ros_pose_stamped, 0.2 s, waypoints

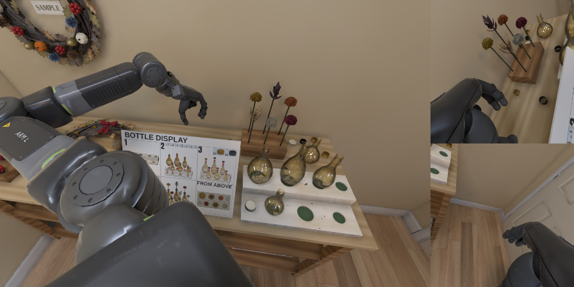R 300 -439 1085, 0 0 -100, 98 20 0, 96, tips 15 -12 123, 21 106 124, 4 106 125, -13 107 122, -28 104 102. L 284 514 1091, 0 0 -100, -100 -3 0, 48, tips 15 -15 124, 24 -78 125, 6 -79 125, -10 -40 66, -22 -39 59. Base. Head 53 46. Camera 37 64 1481, 42 56 -72, 79 -61 0
right_pose: {position: {x: 0.3001, y: -0.4393, z: 1.0847}, orientation: {x: 0.633, y: 0.774, z: -0.001, w: 0.001}}
right_gripper: {position: 0.0960}
right_thumb: {thumb_x: 0.0151, thumb_y: -0.0121, thumb_z: 0.1231}
right_index: {index_x: 0.0211, index_y: 0.1057, index_z: 0.1242}
right_middle: {middle_x: 0.0040, middle_y: 0.1063, middle_z: 0.1253}
right_ring: {ring_x: -0.0125, ring_y: 0.1067, ring_z: 0.1216}
right_little: {little_x: -0.0281, little_y: 0.1044, little_z: 0.1022}
left_pose: {position: {x: 0.2840, y: 0.5136, z: 1.0914}, orientation: {x: 0.717, y: -0.697, z: 0.002, w: 0.000}}
left_gripper: {position: 0.0480}
left_thumb: {thumb_x: 0.0152, thumb_y: -0.0153, thumb_z: 0.1243}
left_index: {index_x: 0.0236, index_y: -0.0779, index_z: 0.1255}
left_middle: {middle_x: 0.0061, middle_y: -0.0787, middle_z: 0.1250}
left_ring: {ring_x: -0.0098, ring_y: -0.0405, ring_z: 0.0658}
left_little: {little_x: -0.0215, little_y: -0.0392, little_z: 0.0594}
base: {forward: 0.0000, left: 0.0000, turn_left: 0.000}
head: {pan: 0.919, tilt: 0.797}

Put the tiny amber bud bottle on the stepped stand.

right_pose: {position: {x: 0.3000, y: -0.4394, z: 1.0848}, orientation: {x: 0.633, y: 0.774, z: -0.001, w: 0.001}}
right_thumb: {thumb_x: 0.0149, thumb_y: -0.0120, thumb_z: 0.1231}
right_index: {index_x: 0.0211, index_y: 0.1056, index_z: 0.1243}
right_ring: {ring_x: -0.0126, ring_y: 0.1067, ring_z: 0.1216}
right_little: {little_x: -0.0282, little_y: 0.1043, little_z: 0.1022}
left_pose: {position: {x: 0.2607, y: 0.5504, z: 1.0754}, orientation: {x: 0.654, y: -0.757, z: 0.000, w: 0.000}}
left_thumb: {thumb_x: 0.0153, thumb_y: -0.0150, thumb_z: 0.1243}
left_index: {index_x: 0.0236, index_y: -0.0781, index_z: 0.1255}
left_middle: {middle_x: 0.0061, middle_y: -0.0788, middle_z: 0.1249}
left_ring: {ring_x: -0.0098, ring_y: -0.0400, ring_z: 0.0651}
left_little: {little_x: -0.0213, little_y: -0.0393, little_z: 0.0593}
base: {forward: 0.0001, left: 0.0000, turn_left: 0.000}
